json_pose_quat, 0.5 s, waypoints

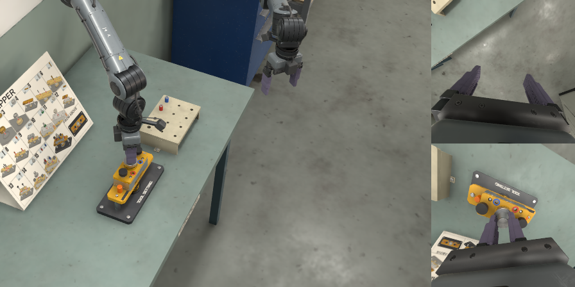R 469 -461 163, 0 0 -100, 96 -27 0, 25. L 490 29 293, 0 0 -100, 0 100 0, 94. Base. Camera 1588 -898 1461, -58 38 -72, 47 88 8
{"right": {"position": [0.469, -0.461, 0.163], "rotation": [0.000, -0.798, -0.603, 0.000], "gripper": 0.025}, "left": {"position": [0.490, 0.029, 0.293], "rotation": [0.000, 0.000, 1.000, 0.000], "gripper": 0.094}, "base": [0.000, 0.000, 0.000]}

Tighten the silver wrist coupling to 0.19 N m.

{"right": {"position": [0.469, -0.461, 0.164], "rotation": [0.001, -0.868, -0.497, 0.000], "gripper": 0.000}, "base": [0.000, -0.001, 0.000]}
